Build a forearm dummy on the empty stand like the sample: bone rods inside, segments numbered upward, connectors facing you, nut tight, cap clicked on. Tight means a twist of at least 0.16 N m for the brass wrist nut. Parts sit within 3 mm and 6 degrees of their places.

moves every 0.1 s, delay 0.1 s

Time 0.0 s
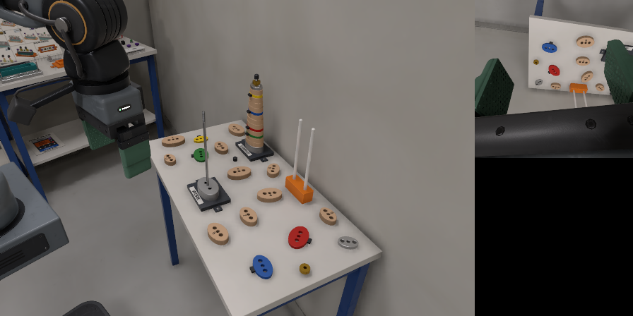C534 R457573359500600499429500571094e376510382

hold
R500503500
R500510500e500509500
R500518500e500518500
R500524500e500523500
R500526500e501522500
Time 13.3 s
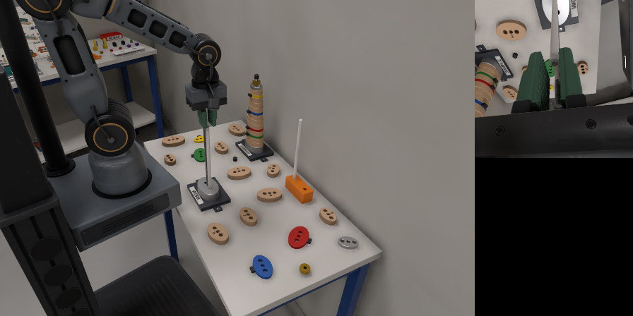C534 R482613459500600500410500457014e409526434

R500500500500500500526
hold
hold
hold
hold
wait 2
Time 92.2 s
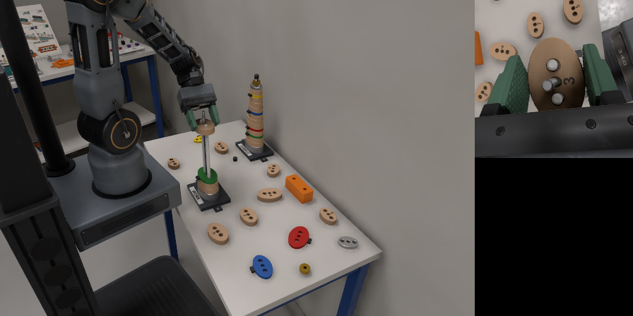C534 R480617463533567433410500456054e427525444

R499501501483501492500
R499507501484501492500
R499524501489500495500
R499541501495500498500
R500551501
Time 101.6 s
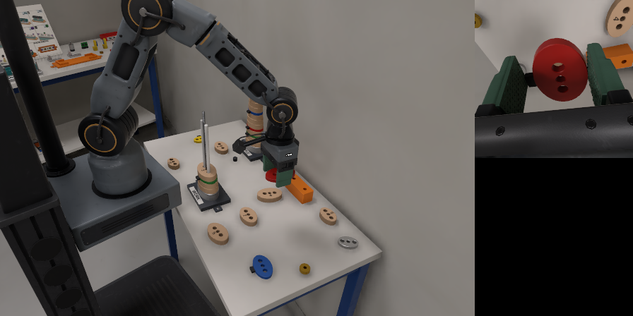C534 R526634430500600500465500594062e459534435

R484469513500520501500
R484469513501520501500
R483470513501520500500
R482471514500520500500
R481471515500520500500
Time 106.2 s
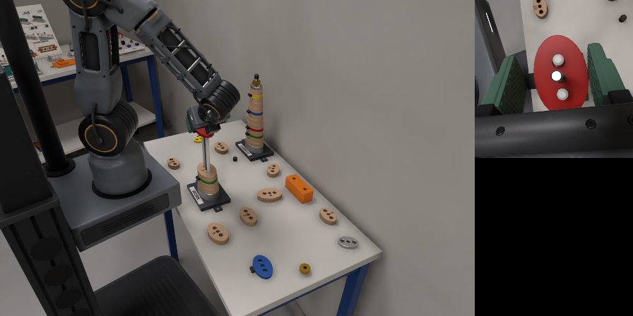C534 R476617468466564569590500544062e432525438

R500515498512500506500
R500530499508499505500
R500543499504499503500
R500549500
R500548500
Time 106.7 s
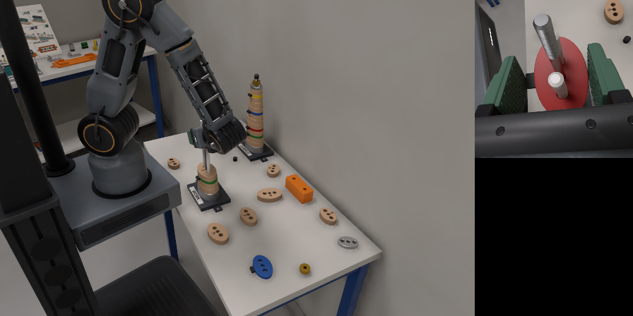C534 R476628467460545580590500544062e454531434

R500545499
R500535500
R501525500
R500517499
R500512499
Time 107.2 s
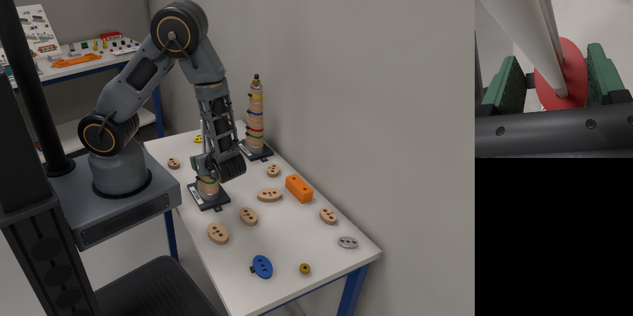C534 R476649467460545580589500545062e474544431

R500506500
R500502500
hold
hold
R500501500500501501514
R500501500499501501512
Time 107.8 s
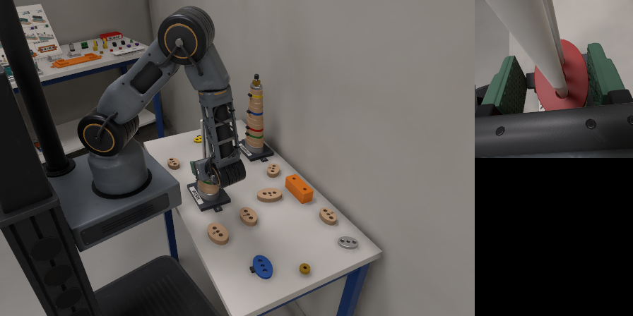C534 R476652467460545580590499545062e476546430

R500501500499500500500
hold
hold
hold
R502498497499498500500
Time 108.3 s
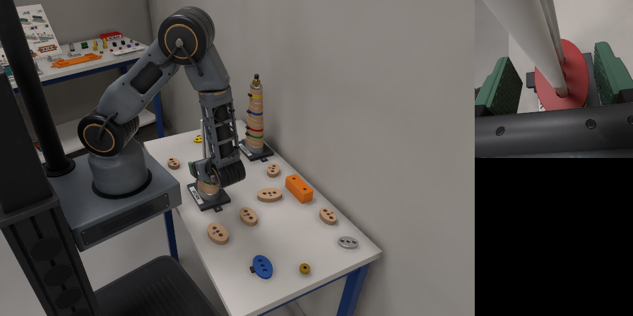C534 R476652467461546580590500544074e476546430

R505494493496495499500
R510492488493492497500
R514491486491489495500
R518492486490487493500
R521495488490486493500
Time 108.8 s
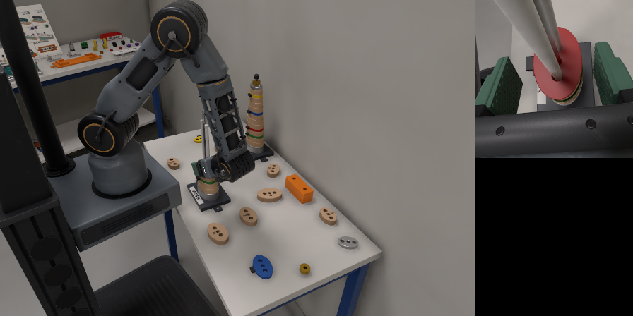C534 R480649463455554571584500554074e472543431

R522497490491485492500
R523499492491485492500
R522501494491486491500
R523503496491486490500
R523505498492486490500
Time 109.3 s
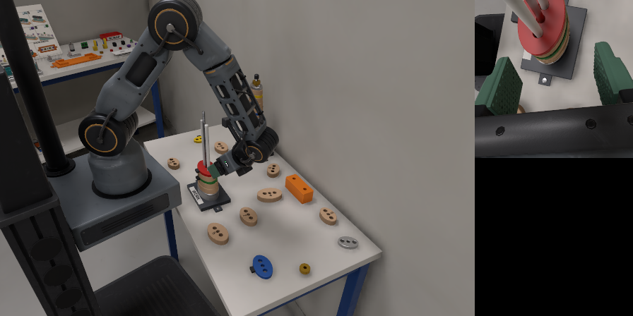C534 R491648458448571547568500574074e470541436

R522506500492485490500
R521507501493486489500
R521508502494486489500
R521510502494486489500
R521511503494485488500
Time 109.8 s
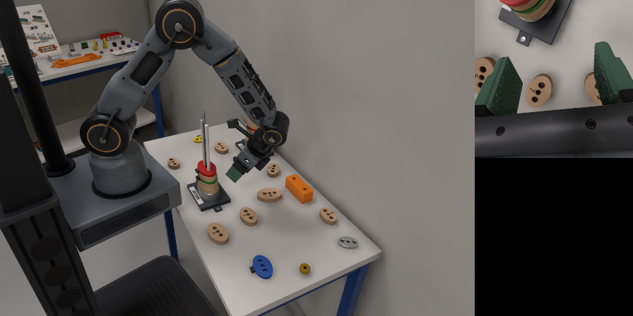C534 R503651458454585524546500589074e472542442

R520512504495486487500
R520513505496486487500
R519515505497486488500
R518517505498486488500
R518519504498486487500
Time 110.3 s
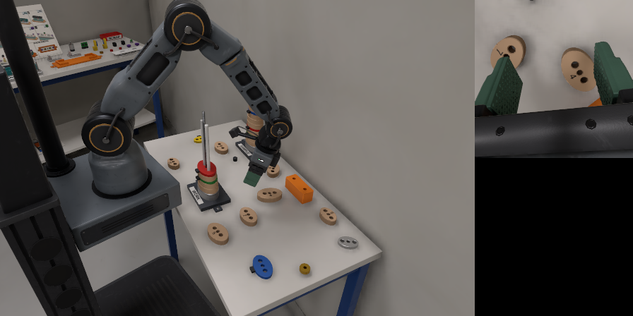C534 R513658460470595506521500598074e475545447

R517520504498485486500
R515521505499486487500
R513523505500487488500
R511521503501489490500
R507517502501491492500
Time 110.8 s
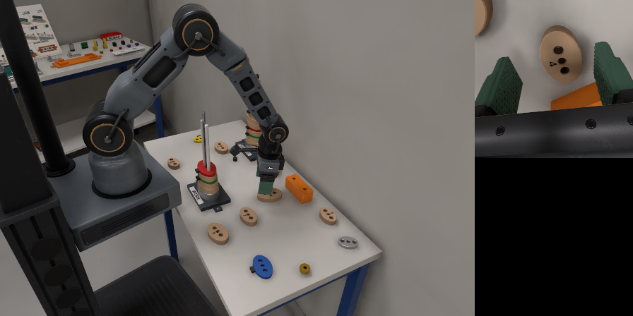C534 R522669462492600499495500600074e479549451

R503511501500494494500
hold
hold
hold
hold
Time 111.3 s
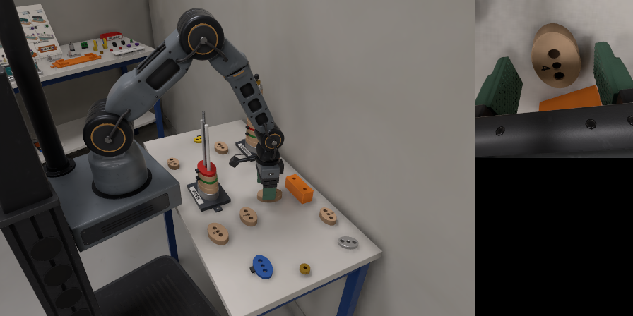C534 R524674463500600500486500599074e480551452

R500509500
R500517500500499500500
R500518500
R500513500
R500507500
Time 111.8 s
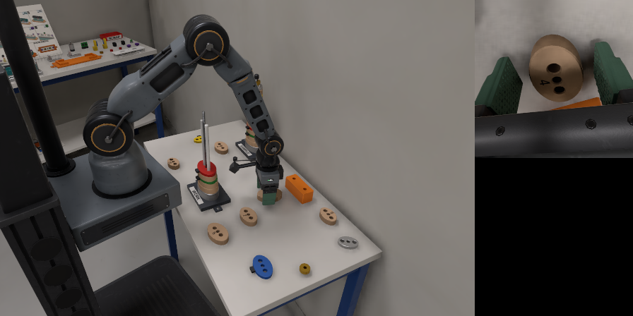C534 R524680463500600500485500599074e483555453

R500503500
hold
hold
R500500500500500500472
hold
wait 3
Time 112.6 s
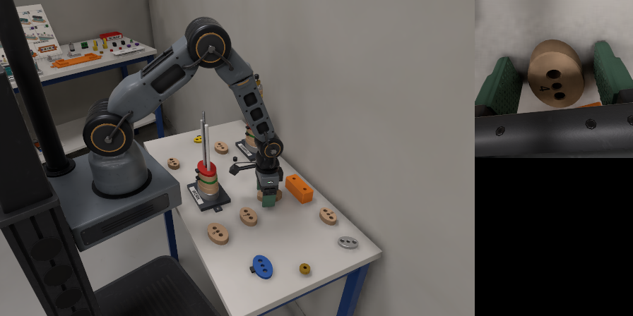C534 R524681463500600500485500599071e484556453

hold
hold
hold
R500495500
R500486500
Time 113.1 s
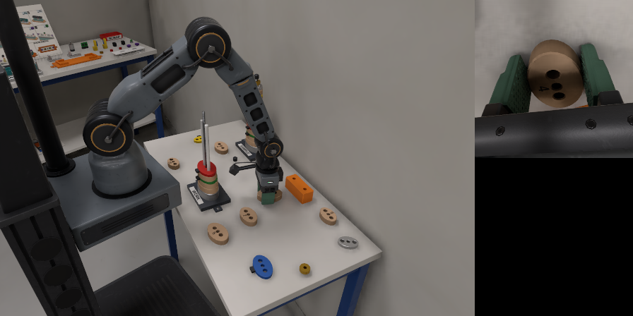C534 R524681463500600500485500599052e484556453

R499475500500502500500
R498466500500507500500
R496463500500510500500
R496466500500510500500
R496476500500507501500
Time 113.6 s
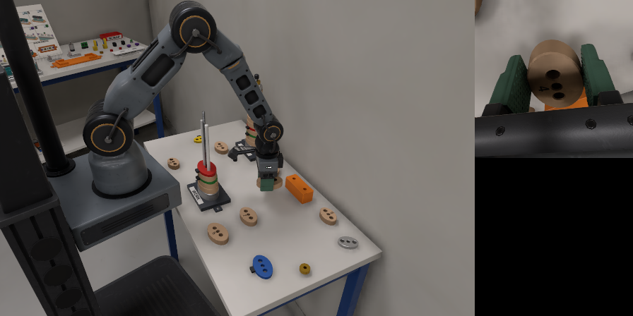C534 R523666463501600500496500600052e476547452

R498489500
R500498500500501500500
hold
R500500500
R498491500500503500500
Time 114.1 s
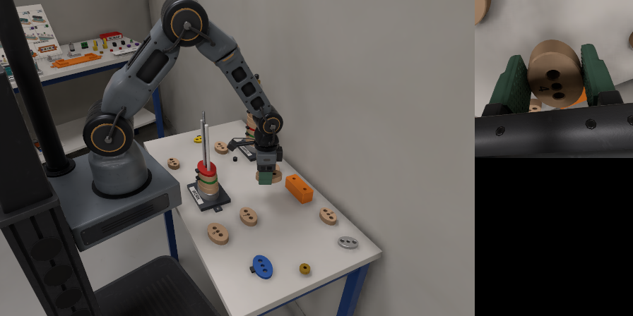C534 R522662463500600500500500600052e472543451

R494475501500508500500
R490461501500514500500
R487452501500517500500
R485450501501519501500
R484450502501520501500
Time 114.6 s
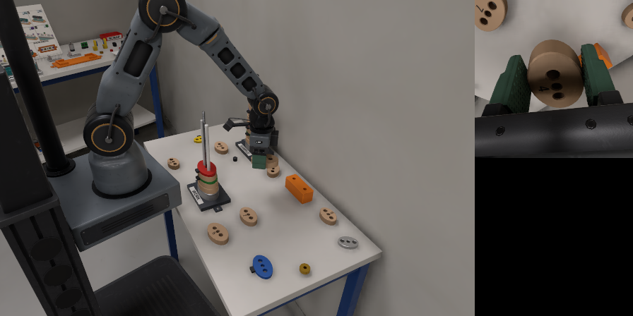C534 R518644463501600500521500598052e461535449

R482451502500520501500
R481453503499520501500
R478453503500520500500
R476454503500520500500
R474455503500520501500
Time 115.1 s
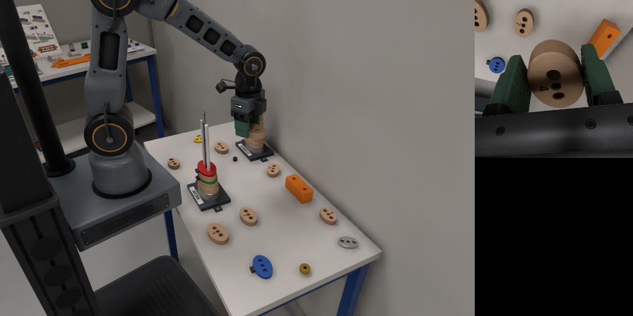C534 R508619464501600500555500584052e439526444

R472456504500520501500
R466459505500520501500
R459464506500519501500
R455478507500519501500
R455498508500517501500
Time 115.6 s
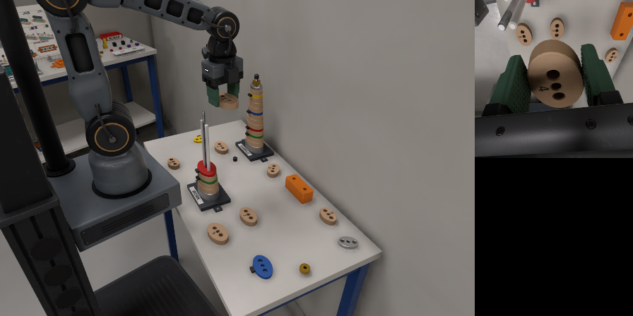C534 R490598467501600500581500559052e416525436

R465513507500513501500
R479519504500508501500
R491516502500505501500
R497508501
R499502500
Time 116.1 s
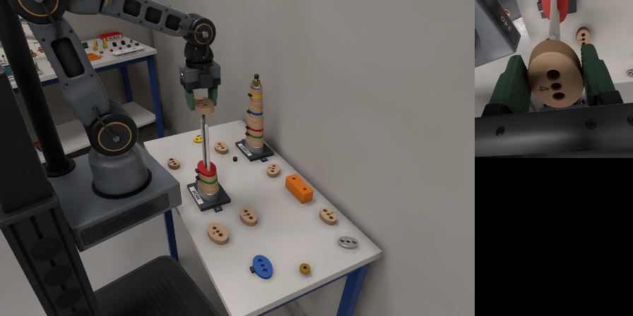C534 R477604469499600499590501543052e407527430

hold
hold
R501501500500500500509
R500503500
R500506500
R500507500
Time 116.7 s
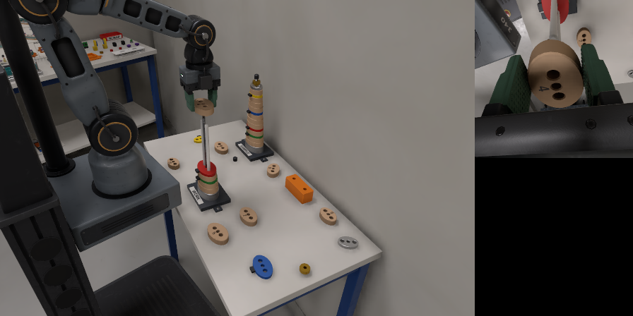C534 R477605469499600500590501543052e407527430

R500509500
R500510500
R500511500502500500500
R500511500504500501500
R500509500508500503500
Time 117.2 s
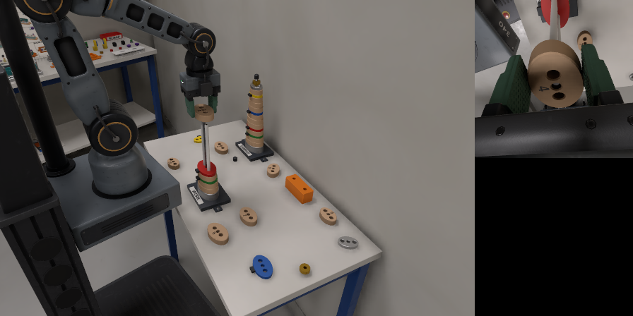C534 R477610469499600501590500543052e409526431

R500507501512500505500
R499507501515500507500
R499508501517500508500
R500509501517500509500
R500509500518500509500
